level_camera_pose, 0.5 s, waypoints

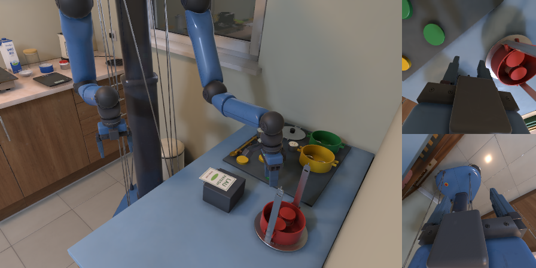R -305 597 815, 0 100 0, -93 0 -37, 94. L 268 628 712, 14 99 -5, 6 -6 -100, 45. Base. Camera 716, 1 53 85, 100 -3 0
R424649454500600500407500463094 L567657428514599495506494400045 B500500500

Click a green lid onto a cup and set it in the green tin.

L572658444520597490465497406057
